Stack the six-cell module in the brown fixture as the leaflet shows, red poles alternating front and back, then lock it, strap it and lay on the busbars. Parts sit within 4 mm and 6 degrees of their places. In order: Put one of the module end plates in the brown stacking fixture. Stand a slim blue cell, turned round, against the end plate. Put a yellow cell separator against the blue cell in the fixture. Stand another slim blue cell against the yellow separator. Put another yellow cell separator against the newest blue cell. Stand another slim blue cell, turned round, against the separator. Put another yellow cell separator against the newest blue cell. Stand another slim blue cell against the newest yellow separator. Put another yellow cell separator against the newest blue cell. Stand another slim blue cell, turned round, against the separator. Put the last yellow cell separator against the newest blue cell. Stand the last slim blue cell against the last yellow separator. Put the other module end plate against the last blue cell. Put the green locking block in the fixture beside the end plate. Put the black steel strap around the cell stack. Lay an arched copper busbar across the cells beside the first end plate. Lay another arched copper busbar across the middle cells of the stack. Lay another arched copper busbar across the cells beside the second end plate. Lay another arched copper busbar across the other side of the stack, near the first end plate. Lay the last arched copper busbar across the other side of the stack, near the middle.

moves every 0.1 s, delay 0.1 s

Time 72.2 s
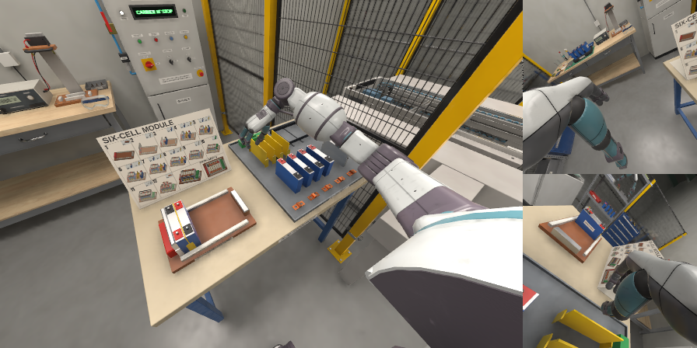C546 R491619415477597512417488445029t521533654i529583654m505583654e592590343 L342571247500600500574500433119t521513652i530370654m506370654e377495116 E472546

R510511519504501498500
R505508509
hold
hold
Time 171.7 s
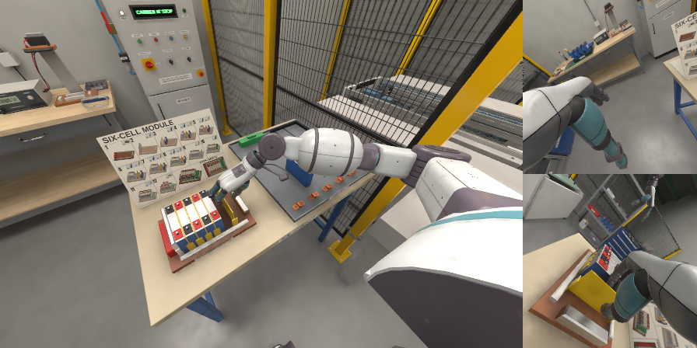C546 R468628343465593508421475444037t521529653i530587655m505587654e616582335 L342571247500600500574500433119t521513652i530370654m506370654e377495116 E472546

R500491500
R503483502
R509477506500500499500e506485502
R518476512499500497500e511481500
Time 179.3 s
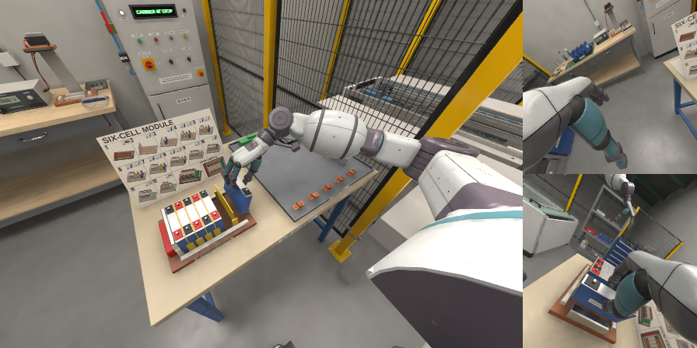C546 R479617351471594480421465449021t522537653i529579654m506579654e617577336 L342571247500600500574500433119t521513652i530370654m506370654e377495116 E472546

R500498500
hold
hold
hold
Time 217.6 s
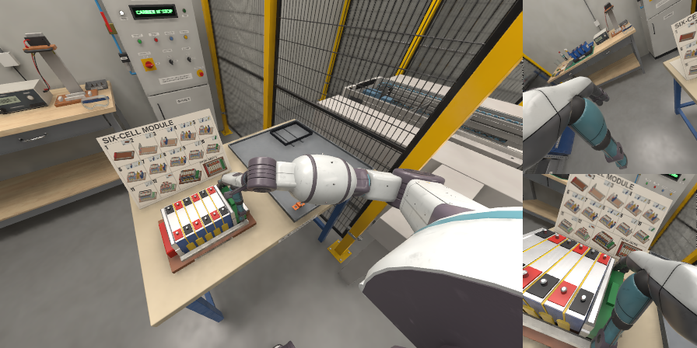C546 R470639345482598489446500584119t522472644i530641647m506641649e609599329 L342571247500600500574500433119t521513652i530370654m506370654e377495116 E472546

R500506500
hold
R501501500500500500500
hold
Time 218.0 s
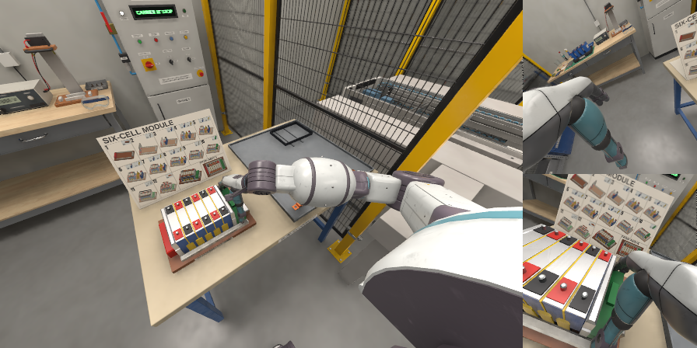C546 R470641346482598489446500584119t522472644i530641647m506641649e610600328 L342571247500600500574500433119t521513652i530370654m506370654e377495116 E472546

R500501500
Rt498511503m500489502
R500502500t497506502i499489504m500494501
Rt500499500i500499500m500500501
R500501500i500500499m500501500
Rt499499499i500500499m500500499
Rt502499499m500500499
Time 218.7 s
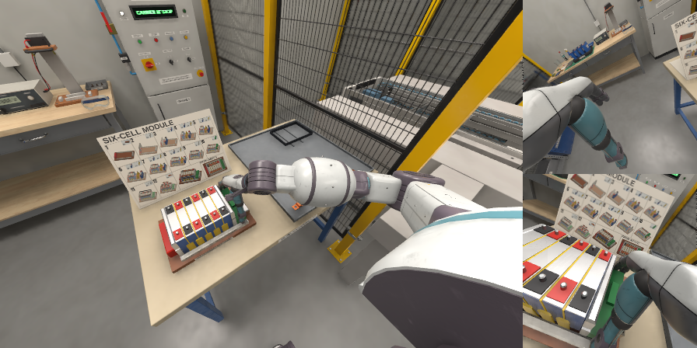C546 R470641346482598489446500584119t522471644i530643646m506643648e610600328 L342571247500600500574500433119t521513652i530370654m506370654e377495117 E472546

Rt499499499i500501500m500500499
Rt500495497i500504497m500505496
Rt496491493i500509492m500506493
Rt498491489i500510491m500510490
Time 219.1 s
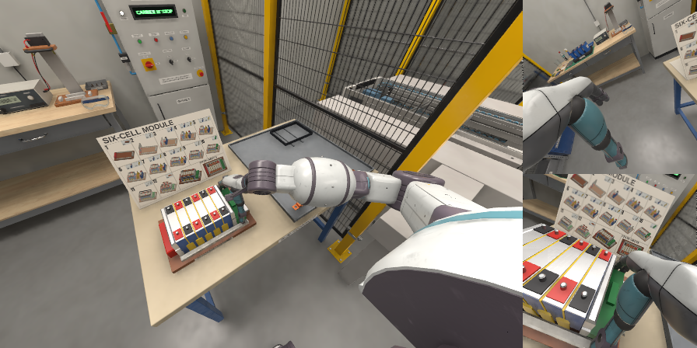C546 R470641345482598488446500584119t522468642i530645645m506645646e610600328 L342571247500600500574500433119t521513652i530370654m506370654e377495116 E472546

Rt500497494i499506494m499507493
Rt501501499m499504497
hold
hold
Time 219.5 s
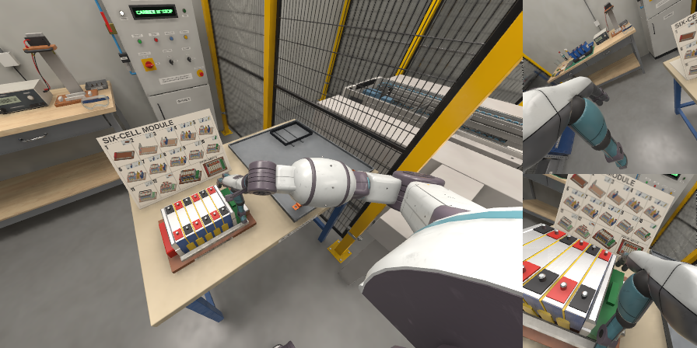C546 R470642345482598489446500584119t521462635i530654636m506654637e610600328 L342571247500600500574500433119t521513652i530370654m506370654e377495116 E472546

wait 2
R500499500
R500495500
R501489501e501493505
R504481504e504487507
R509471508
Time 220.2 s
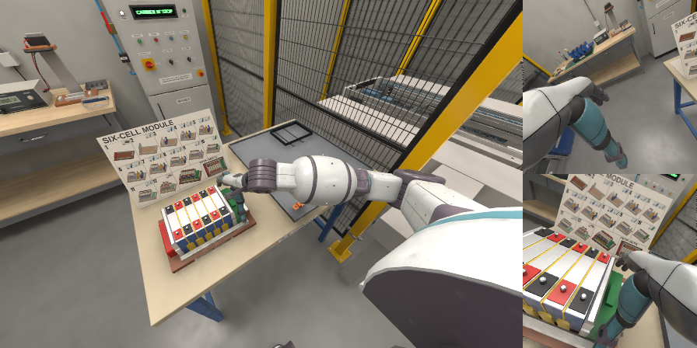C546 R470639346482598489446500584119t521462635i530654636m506654637e610599329 L342571247500600500574500433119t521513652i530370654m506370654e377495116 E472546

R514467516
R519472524500500499500
R522482533500500499500
R523490539501500498500
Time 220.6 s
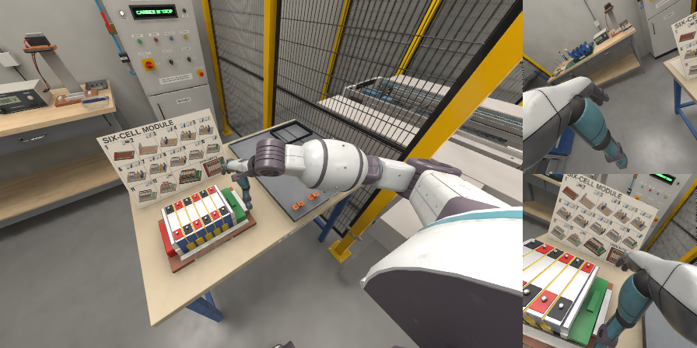C546 R476627353483598489446500584119t521462635i530654636m506654637e614591331 L342571247500600500574500433119t521513652i530370654m506370654e377495116 E472546

R524495543501500498500
R523497544501499498500
R524498544501500498500e514481499
R523498544
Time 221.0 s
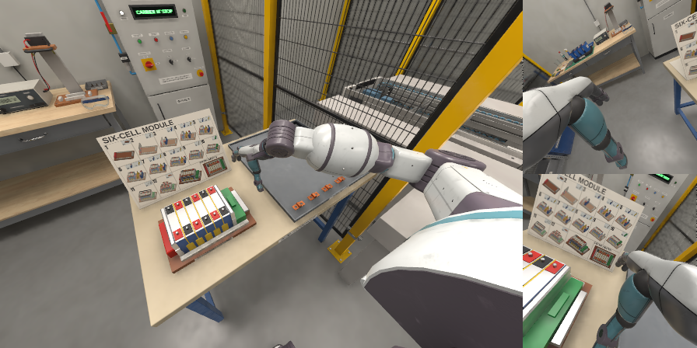C546 R486625370485598490446500584119t521462635i530654636m505654637e621583330 L342571247500600500574500433119t521513652i530370654m506370654e377495116 E472546

R523499544502500499500
R523500544502500498500
R524501543
R523502543501500498500
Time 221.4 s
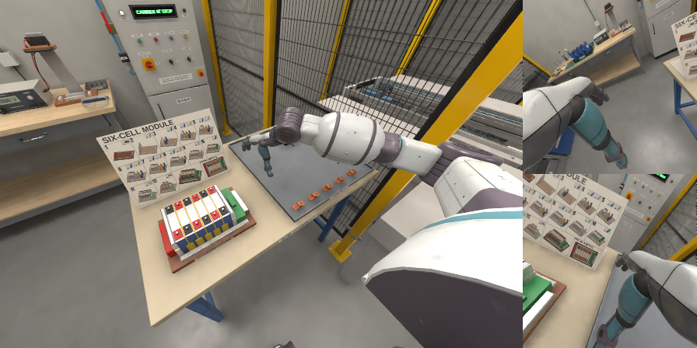C546 R495625388488599492446500584119t521462635i530654636m505654637e625578330 L342571247500600500574500433119t521513652i530370654m506370654e378495116 E472546

R524502544502500498500
R523503544
R524503544502500498500e499494503
R523504543
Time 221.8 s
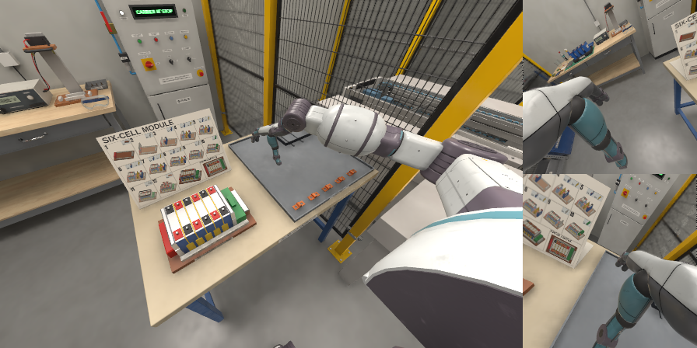C546 R505626405490599493445500584119t521462635i530654636m505654637e625576330 L342571247500600500574500433119t521513652i530370654m506370654e378495116 E472546

R523504544502500498500
R523507543
R523507544502501498500
R523507544502501498500
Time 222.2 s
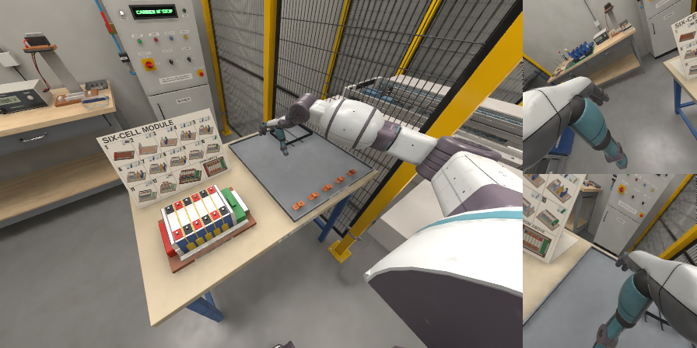C546 R514628423492600494445501584119t521462635i530654636m505654637e623575332 L342571247500600500574500433119t521513652i530370654m506370654e377495116 E472546

R523507544502500498500
R523508543502500498500
R523510543502500498500
R523510544502500498500e482501512
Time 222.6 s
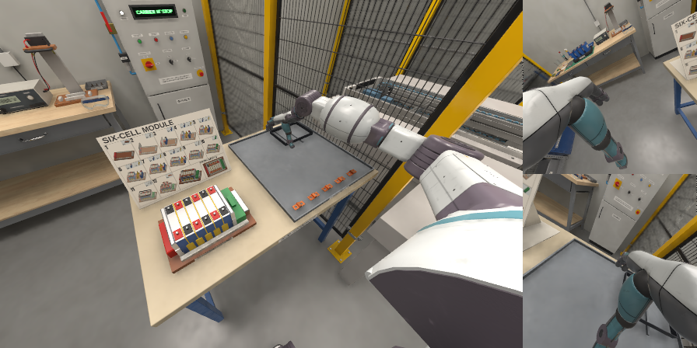C546 R524631441495600496445501584119t521462635i530654636m505654637e618577335 L342571247500600500574500433119t521513652i530370654m506370654e377495116 E472546

R524511545502500498500
R524511546502500498500
R524513545502501498500
R524513546502501497500
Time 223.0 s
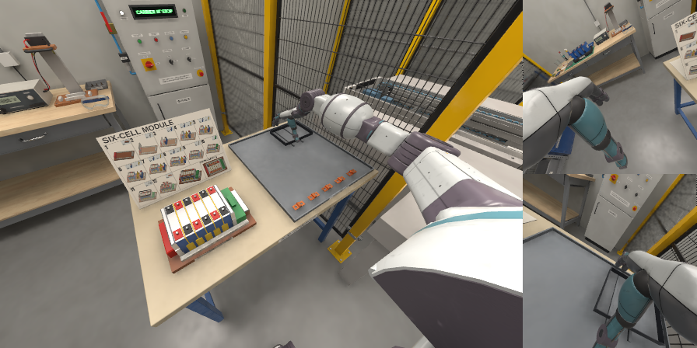C546 R534636459497600497445501583119t521462635i530654636m505654637e609578341 L342571247500600500574500433119t521513652i530370654m506370654e377495116 E472546

R523513544502500497500
R520512539
R515510530502500498500
R510507520
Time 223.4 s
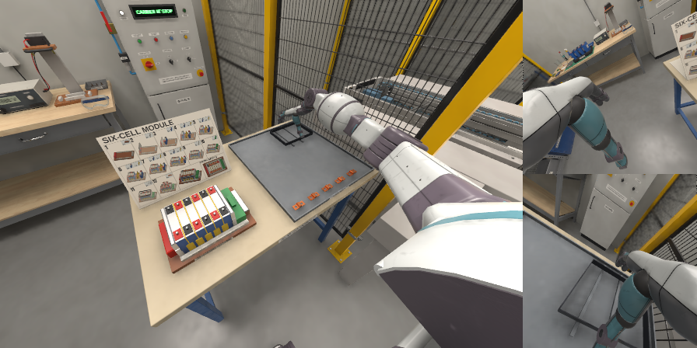C546 R543641475499600498445501583119t521462635i529654636m505654637e594578348 L342571247500600500574500433119t521513652i530370654m506370654e378495116 E472546

R505503511
hold
R500500501
hold
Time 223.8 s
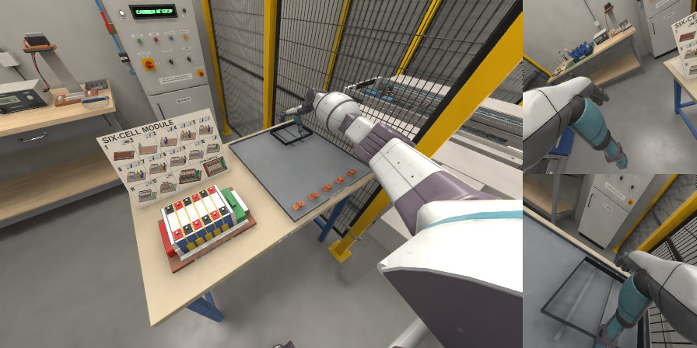C546 R545642480501600499445501583119t521462635i530654636m505654637e587577351 L342571247500600500574500433119t521513652i530370654m506370654e377495116 E472546

hold
hold
R501506500501501500500
R502511500
R502515500
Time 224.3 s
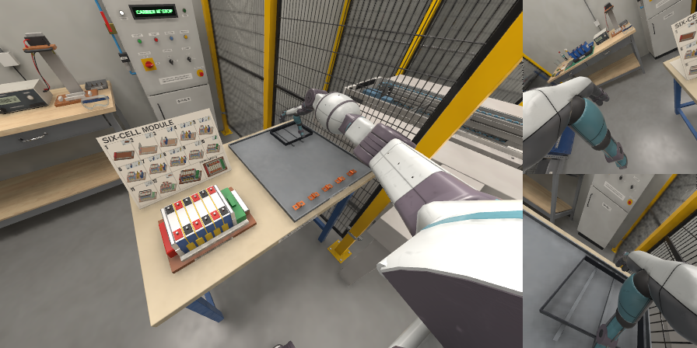C546 R545643480501600500445501584119t521462635i530654636m505654637e587578351 L342571247500600500574500433119t521513652i530370654m506370654e378495116 E472546

R500512500
R500508500
hold
hold
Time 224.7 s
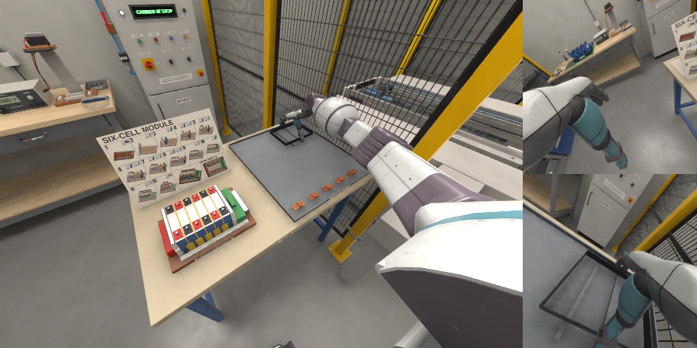C546 R545648480501600500445500584119t521462635i530654636m505654637e586580350 L342571247500600500574500433119t521513652i530370654m506370654e378495116 E472546

hold
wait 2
Rt500503505i500497503m500497503
Rt500505505i500496504m500495504
Rt500505504i500495504m500495504
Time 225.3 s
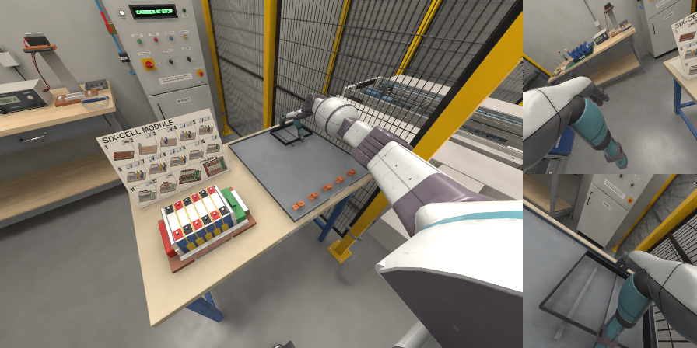C546 R545648480501600500445500584119t521463636i529653637m505654638e586580350 L342571247500600500574500433119t521513652i530370654m506370654e377495116 E472546

Ri500495504m500495504
Rt500502501i500495504m500496504
Ri501496504m500496504
Rt500501501i501500500m500495504
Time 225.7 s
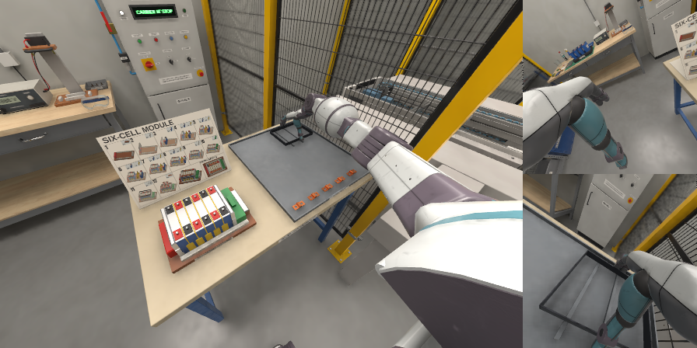C546 R545647480501600500445500584119t521467640i529647642m506647643e586580350 L342571247500600500574500433119t521513652i530370654m506370654e377495116 E472546

Rm500497502
Rt500498499i500497501m500499500
Rt500501500i500494503m500497500
Rt500506503i499491505m500495501
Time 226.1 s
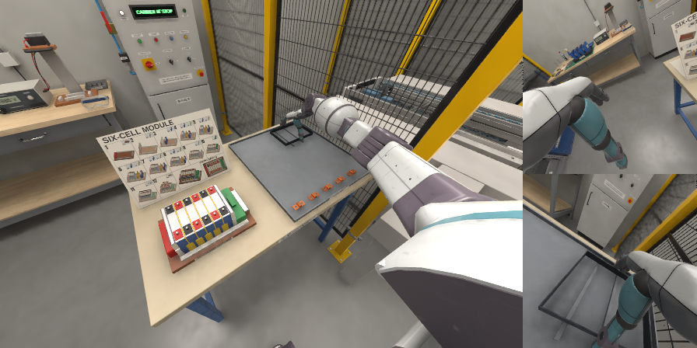C546 R545647480501600500445500584119t521468641i530646643m506645646e586580350 L342571247500600500574500433119t521513652i530370654m506370654e377495116 E472546

Rt500510505i499490504m500494501
R500498499
R499495498t500511505i500489505m500493503
R495489492
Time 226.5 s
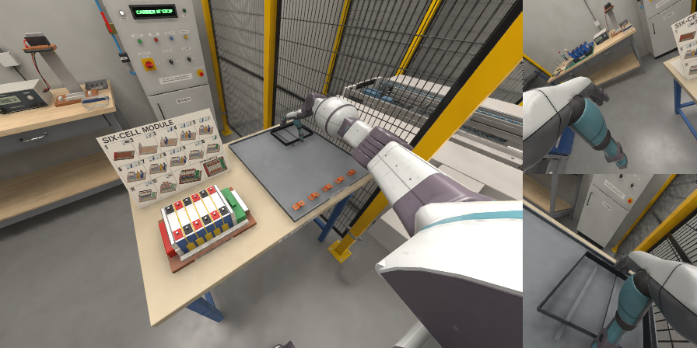C546 R545647480501600500445500584119t521470642i530642645m505642646e587580350 L342571247500600500574500433119t521513652i530370654m506370654e378495116 E472546

R488484482e526496491
R481482471e534497487
R476482464e535498486
R474484460499500500500e532499486
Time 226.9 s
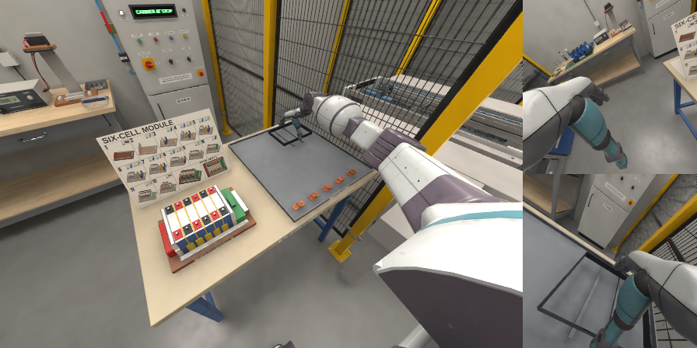C546 R541643473501600501446500584119t522471644i530643646m505642647e596579347 L342571247500600500574500433119t521513652i530370654m506370654e377495116 E472546

R472486458e528498487
R472485459e524496488
R472487458e520497490
R472487458e517497492
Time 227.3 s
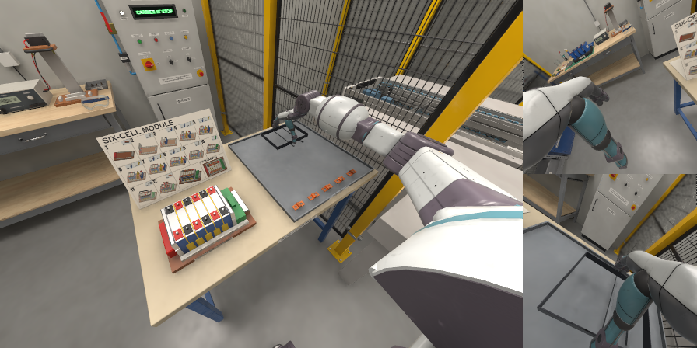C546 R530637457502600501446500584119t522471644i530643646m505642647e608578341 L342571247500600500574500433119t521513652i530370654m506370654e377495116 E472546

R471488457e513497494
R471488457t498509503
R470488456499499500500
R470489455
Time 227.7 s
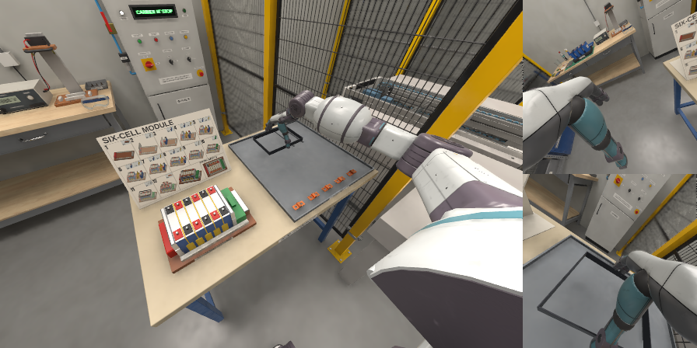C546 R519632440501600501446500584119t522472644i530643646m505642647e614577338 L342571247500600500574500433119t521513652i530370654m506370654e377495116 E472546

R469487454498500500500
R468487453498500500500
R467488452e498500501
R467488452t498507503i500487505m501491502e496501503
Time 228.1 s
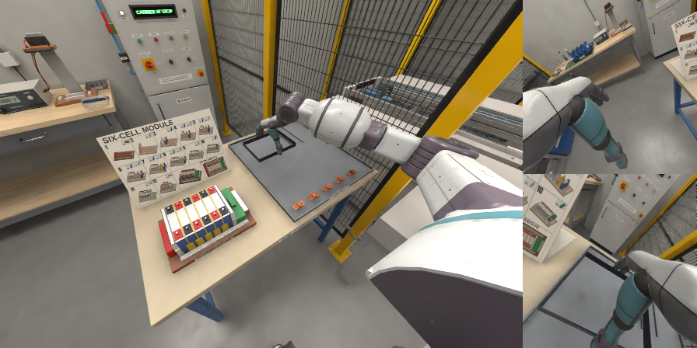C546 R507627422501600499446501584119t522472644i530643646m505643647e616577336 L342571247500600500574500433119t521513652i530370654m506370654e377495116 E472546

R468487452e493502504
R467488452e490505505
R467487453499500500500
R468488452
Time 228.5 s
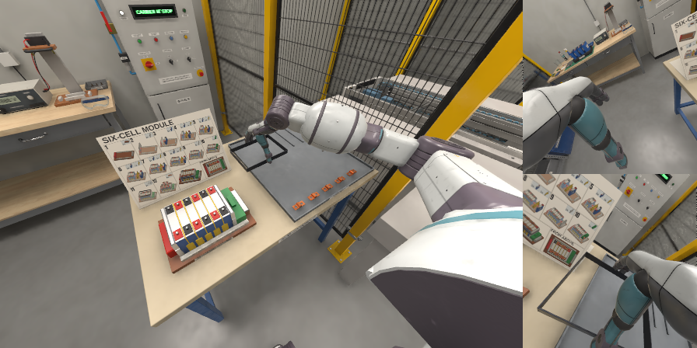C546 R494623402501600499446501584119t521472644i531643646m506642648e614578337 L342571247500600500574500433119t521513652i530370654m506370654e377495116 E472546

R467488452
R468488452
R467488452499499499500e473508511
R468489453e470508512
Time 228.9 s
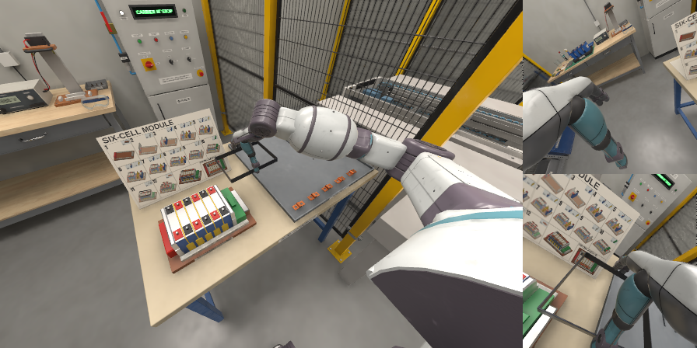C546 R481618383501600499446502584119t521472644i531643646m506642648e607582340 L342571247500600500574500433119t521513652i530370654m506370654e377495116 E472546

R468491454499500499500e468510511
R468496453e465514510
R468496453499500500500e462514509
R468499452e459515508
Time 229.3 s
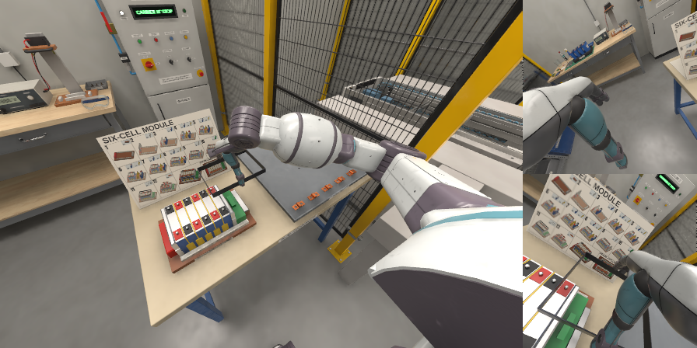C546 R468615364502600498446503584119t521472644i531643646m506642648e594587344 L342571247500600500574500433119t521513652i530370654m506370654e377495116 E472546

R468499452e456516507
R468499453t500507502m499492502e453515506
R469502453499500499500e452516503
R471504458e456515501
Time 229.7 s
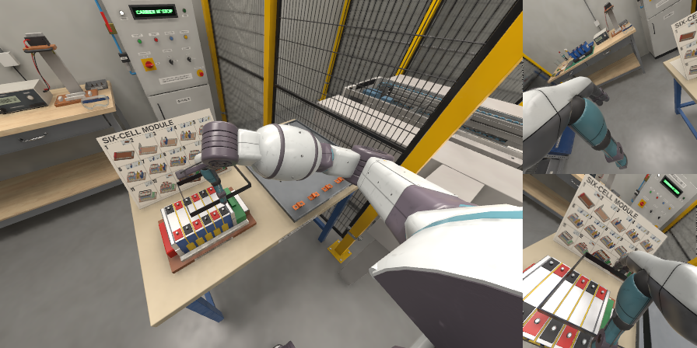C546 R455615345502600498446503584119t522472644i531643646m506642648e578593347 L342571247500600500574500433119t521513652i530370654m506370654e377495116 E472546

R476509465e464514498
R483512474499499500500e475512497
R490510484
R495507493t497506502m500491502
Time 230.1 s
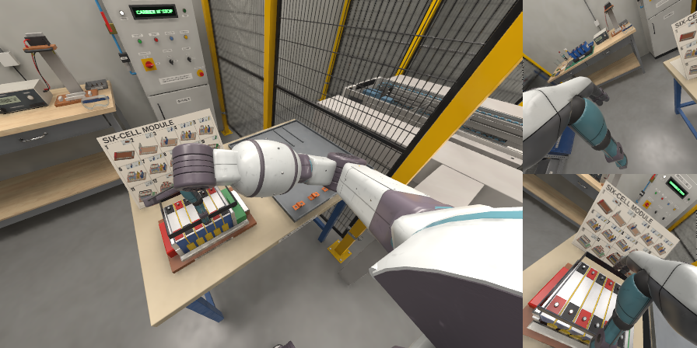C546 R446618330503600497445504584119t523472644i530643646m506643648e563599346 L342571247500600500574500433119t521513652i530370654m506370654e378495116 E472546

hold
hold
R500499499
hold
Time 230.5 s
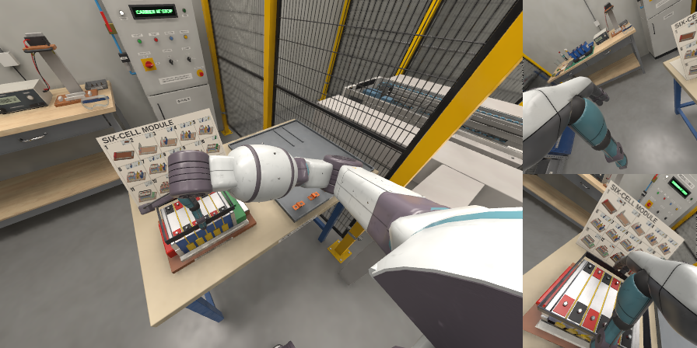C546 R444620328502600496445504583119t523472644i530643646m506643648e561600346 L342571247500600500574500433119t521513652i530370654m506370654e377495116 E472546

hold
Rt496506502m501491502
hold
hold
R499502502
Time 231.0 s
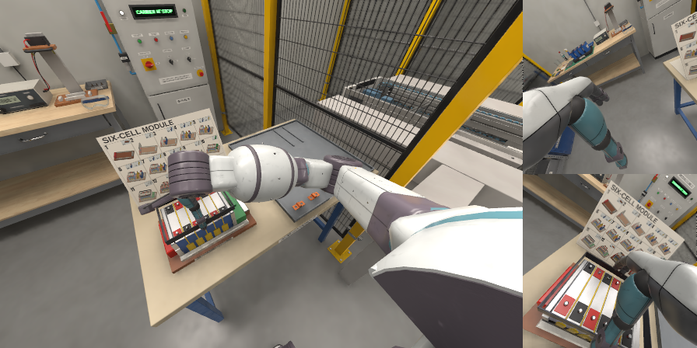C546 R444620328502600496445504583119t521472644i531643646m506643648e561600346 L342571247500600500574500433119t521513652i530370654m506370654e377495116 E472546

R499504503499500500500
R499507503498500499500
R500507502
R500507500499500500500
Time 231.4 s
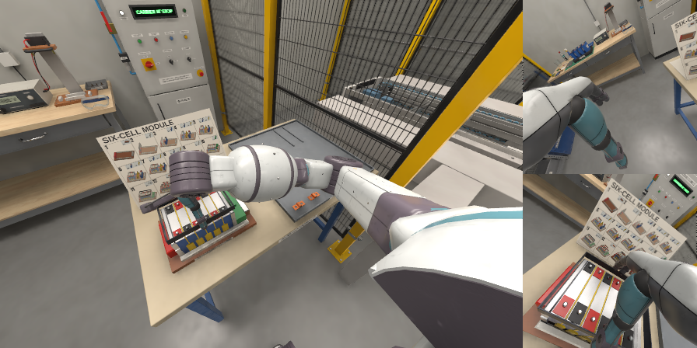C546 R444621329503600495445506583119t521472644i531643646m506643648e562601345 L342571247500600500574500433119t521513652i530370654m506370654e378495116 E472546

R501505498
R502503497501500501500t499505502i499487505
R503502496502500502500
R502503497504500502500
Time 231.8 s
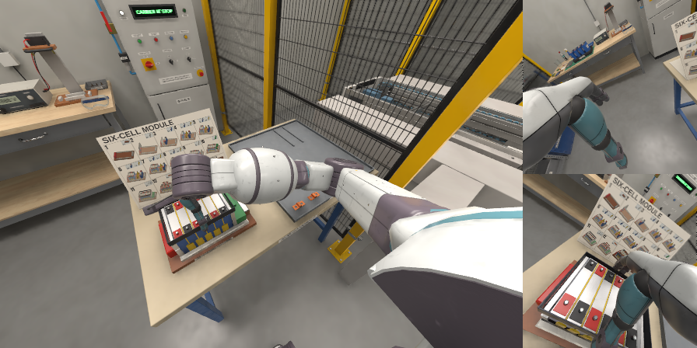C546 R444624329503600495445506583119t521472644i531643646m506643648e563602344 L342571247500600500574500433119t521513652i530370654m506370654e378495116 E472546

R502504497505500503500
R501507498
R501509499
R500512500500500500500
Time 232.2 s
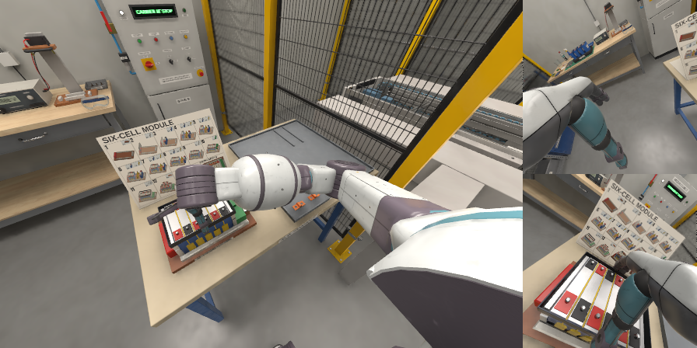C546 R444626328499600500445499584119t522472644i531643646m506643648e565603343 L342571247500600500574500433119t521513652i530370654m506370654e378495116 E472546

R500513500
R500511500e504501498
R500507501
hold
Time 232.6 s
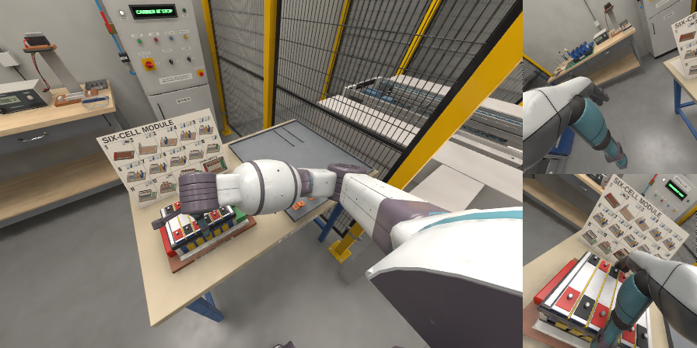C546 R444631328499600500445499584119t522472644i531643646m506642648e566605342 L342571247500600500574500433119t521513652i530370654m506370654e377495116 E472546

hold
hold
R500502499t498505502i500490504m500494502
Rt499501501i500497502m500498501
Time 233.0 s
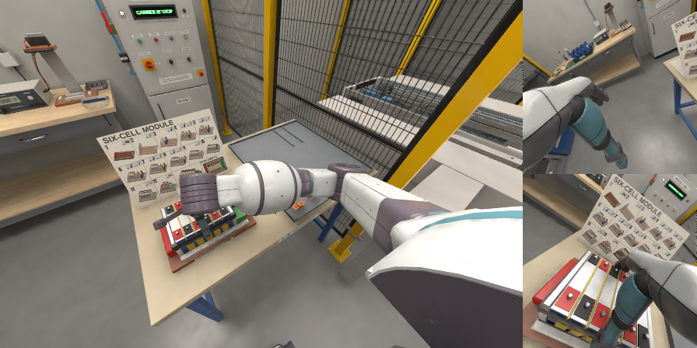C546 R444631329499600500445499584119t522472644i531643646m506642648e567605342 L342571247500600500574500433119t521513652i530370654m506370654e377495116 E472546

R500501500t500499500i500501500m500500499
Rt497500499m500500499
R500501500t500499499i500499500m500500499
Rt503498498i500500499m500501499
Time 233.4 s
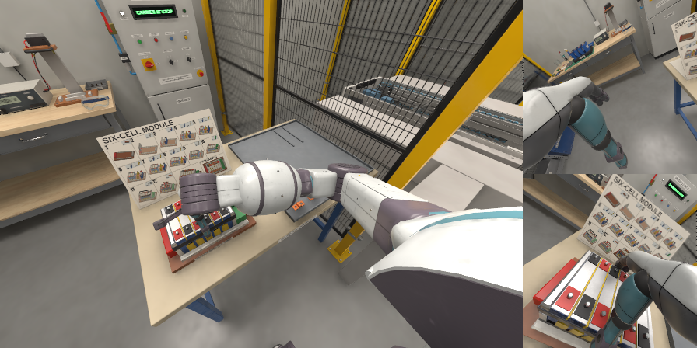C546 R444632329499600500445499584119t521470644i531645645m506644647e566605342 L342571247500600500574500433119t521513652i530370654m506370654e377495116 E472546

Rt498497498i500502498m500503498
Rt496493496i500506494m500507494
Rt498493491i499509491m500510491
Ri499507493m500507493
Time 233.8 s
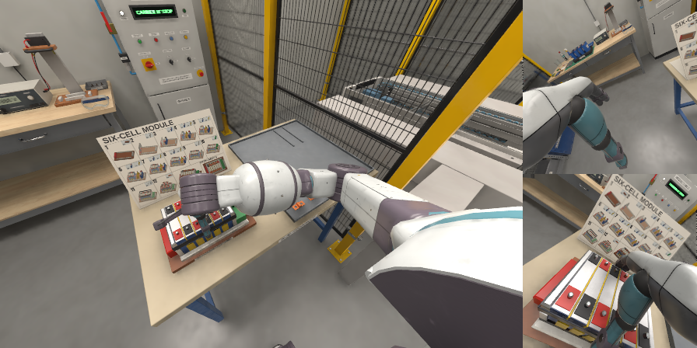C546 R444632328499600500445499584119t521466641i531648642m506648644e566605342 L342571247500600500574500433119t521513652i530370654m506370654e377495116 E472546

Rt501501495i499503497
Rt501504499
Rt502504500
Rt503503499
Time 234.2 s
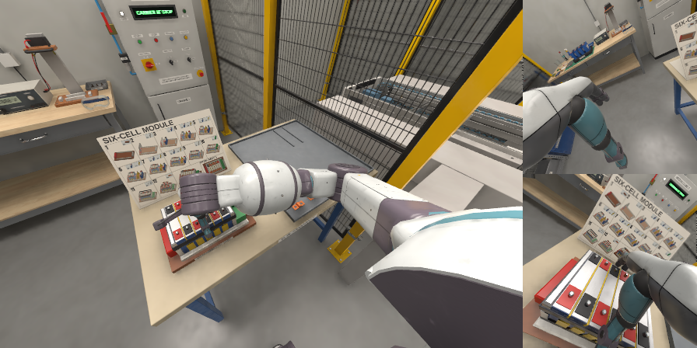C546 R444632328499600500445500583119t519460633i530654636m506654637e566605342 L342571247500600500574500433119t521513652i530370654m506370654e377495117 E472546

R499501503t504502499
Rt505501499
hold
R499501502t505501499
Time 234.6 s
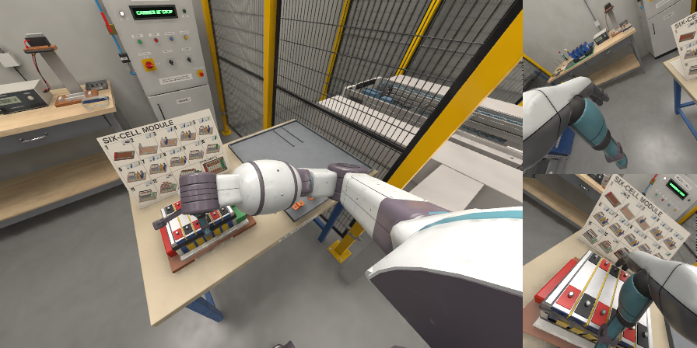C546 R444631328499600500445500583119t520462634i530654636m506655637e566605342 L342571247500600500574500433119t521513652i530370654m506370654e377495117 E472546

R499500502t505500499
R499494502t505500499
R499485501
R499471500
R499462500t500498499e487485511
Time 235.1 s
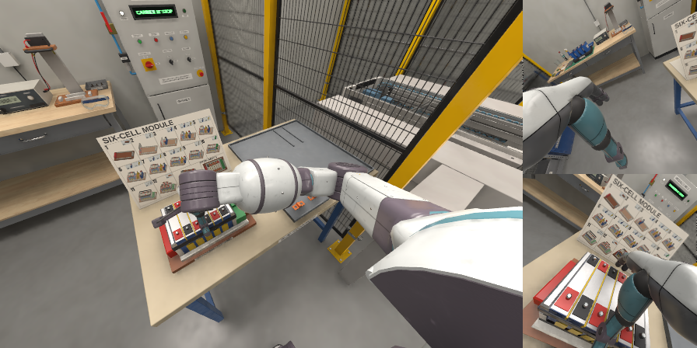C546 R444628328499600500445499583119t523463635i530654636m506655637e566604343 L342571247500600500574500433119t521513652i530370654m506370654e377495116 E472546

R500465500t499498499e488484511
R500475500
R500488500t499500500
hold
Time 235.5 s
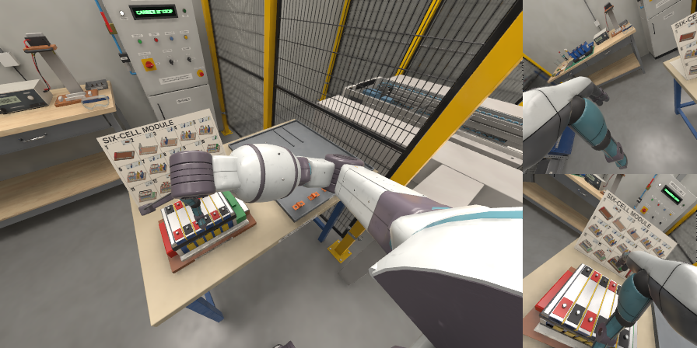C546 R444616329499600500445499584119t522462635i530654636m506655637e562599346 L342571247500600500574500433119t521513652i530370654m506370654e377495116 E472546

hold
R500500500
hold
Rt500500501i500499501m500498501
Rt500505506i498494507m499476506
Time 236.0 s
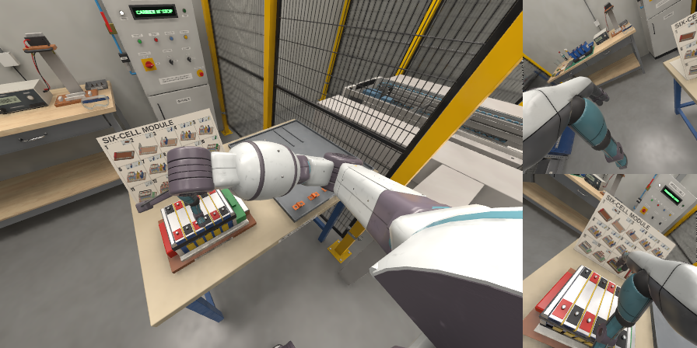C546 R444614329499600500445499584119t522462635i530654636m506655637e561599347 L342571247500600500574500433119t521513652i530370654m506370654e377495116 E472546

Rt501511511i495487512m500433498
Rt499517513i493482513m501416475
Rt498518510i494482509m503433451
Rt502512506i497487506m500468461
